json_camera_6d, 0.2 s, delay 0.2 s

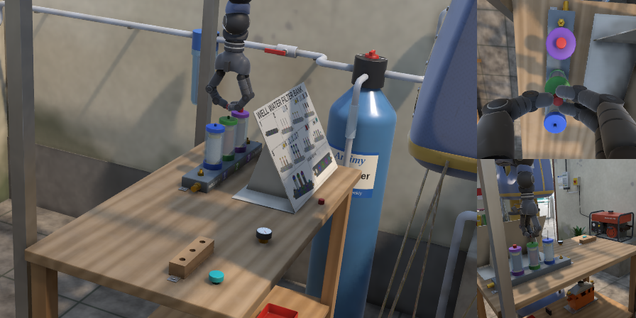R -30 -155 2128, -9 93 35, 91 22 -35, 4, tips 0 -16 158, 15 8 159, -15 14 160. Base. Camera 798, 8 -93 -35
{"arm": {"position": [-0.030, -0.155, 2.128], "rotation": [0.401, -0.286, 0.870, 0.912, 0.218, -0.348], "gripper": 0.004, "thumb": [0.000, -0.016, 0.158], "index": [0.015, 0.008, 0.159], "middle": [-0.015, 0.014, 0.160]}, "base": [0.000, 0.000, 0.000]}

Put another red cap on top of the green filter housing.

{"arm": {"position": [-0.031, -0.144, 2.132], "rotation": [0.401, -0.290, 0.869, 0.912, 0.218, -0.348], "gripper": 0.000, "thumb": [0.000, -0.012, 0.156], "index": [0.015, 0.007, 0.158], "middle": [-0.015, 0.009, 0.158]}, "base": [0.000, 0.000, -0.001]}
